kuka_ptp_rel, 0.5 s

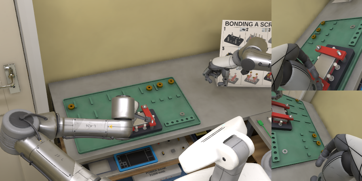R joints 95 89 -91 116 106 -43 -2, 612 -326 997, 0 0 -100, 71 71 0, 11, tips 16 31 122, 18 70 124, 7 47 80, -11 43 71. L joints 89 58 -91 134 47 -61 80, 558 49 929, 2 -1 -100, -87 49 -2, 3, tips 17 -37 123, 18 -65 125, 7 -47 73, -11 -44 64. Torso joints 627. Base. Camera -351 408 2049, 67 -27 -69, -33 -94 5

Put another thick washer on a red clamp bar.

R: GRIP(11.1)
L: PTP_REL {A1 -0.81, A2 -0.13, A3 0.00, A4 -0.12, A5 -1.10, A6 0.24, A7 0.32}
L: GRIP(0.0)
